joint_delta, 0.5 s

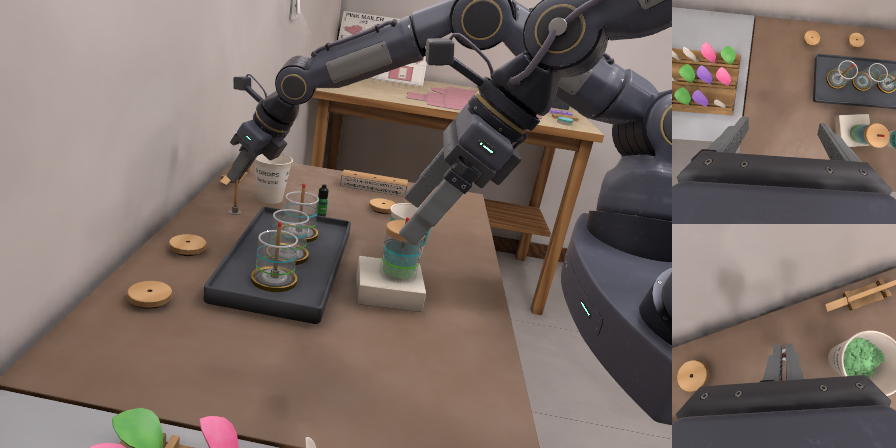R joints -9 69 -27 50 -4 34 18, 754 -242 79, 47 -13 -87, -26 -96 0, 5. L joints -69 11 -64 126 -28 25 25, 429 201 230, 48 0 -88, 0 -100 0, 100. Torso joints 556. Base. Camera 454 824 462, 9 -92 -39, -98 -14 12

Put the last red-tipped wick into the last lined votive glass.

R492473502505498528491495 L494497496501495502504500 B500500500
